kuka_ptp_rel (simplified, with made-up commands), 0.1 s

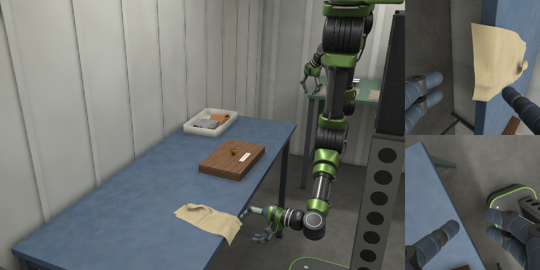R joints 64 -3 135 28 -102 147, 278 -509 1129, -1 0 -100, -95 30 1, 30, tips 0 -24 146, 12 23 147, -12 23 147. L joints 92 -8 71 88 -97 63, 290 474 878, 78 -7 -62, 62 -5 78, 69, tips 0 44 145, 12 -43 147, -12 -43 147. Torso joints 783. Base. Camera -38 1556 1690, 40 -84 -38, -91 -42 -1

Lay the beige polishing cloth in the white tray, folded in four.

R: GRIP(30.1)
L: PTP_REL {A1 -0.77, A2 0.09, A3 -0.39, A4 0.31, A5 0.69, A6 -0.28}
L: GRIP(69.7)
